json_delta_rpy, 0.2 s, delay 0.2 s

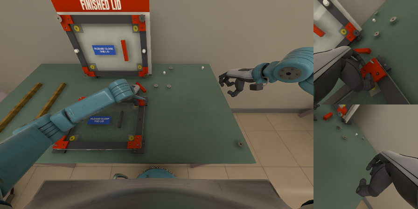R 493 -317 140, 0 0 -100, 95 31 0, 19, tips 17 24 106, 17 71 108, 6 44 74. L 527 109 22, 1 -2 -100, -100 1 -1, 14, tips 17 -26 107, 18 -66 108, 6 -45 63. Base. Head 0 55. Camera 160 0 500, 57 0 -82, 0 -100 0

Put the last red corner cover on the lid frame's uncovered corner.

{"left": {"grip": 0.19, "thumb": {"thumb_x": 0.0, "thumb_y": 2.2, "thumb_z": 0.1}, "index": {"index_x": -0.1, "index_y": -1.7, "index_z": -0.1}}}
